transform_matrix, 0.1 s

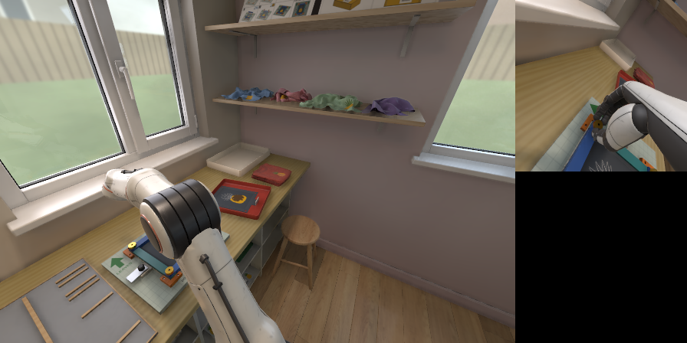R 743 -55 864, 0 1 -100, 44 -90 0, 16, tips 21 48 176, 33 85 178, 9 85 178, -14 60 80, -31 59 72. Base. Camera 9 95 1452, 64 -59 -49, -68 -73 0
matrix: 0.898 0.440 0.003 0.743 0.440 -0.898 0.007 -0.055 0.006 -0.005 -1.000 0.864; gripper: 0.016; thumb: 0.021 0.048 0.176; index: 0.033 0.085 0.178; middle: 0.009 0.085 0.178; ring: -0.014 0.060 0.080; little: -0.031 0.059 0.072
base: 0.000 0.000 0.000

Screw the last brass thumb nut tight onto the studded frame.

matrix: 0.994 0.108 -0.009 0.744 0.108 -0.994 -0.005 -0.055 -0.010 0.004 -1.000 0.865; gripper: 0.001; thumb: 0.023 0.062 0.171; index: 0.032 0.077 0.175; middle: 0.008 0.079 0.174; ring: -0.015 0.061 0.080
